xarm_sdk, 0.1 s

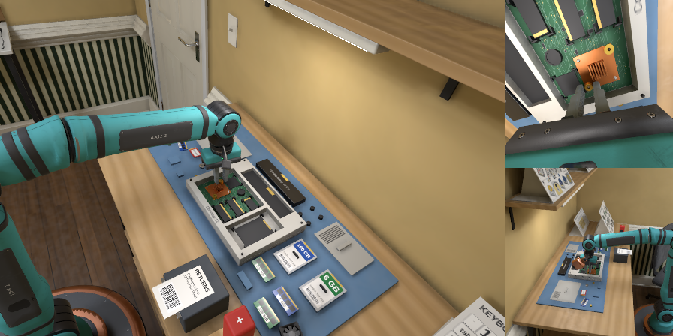R 641 -124 49, 0 -1 -100, -92 39 0, 18. Base. Camera 134 -617 743, 60 44 -67, 65 -75 8
arm.set_servo_cartesian([640.9, -123.7, 48.9, -179.8, -0.2, -112.7])
arm.set_gripper_position(137)
base.move(0.0, 0.0, 0.0)

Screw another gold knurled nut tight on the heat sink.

arm.set_servo_cartesian([640.1, -123.9, 48.7, -179.9, 0.0, -102.6])
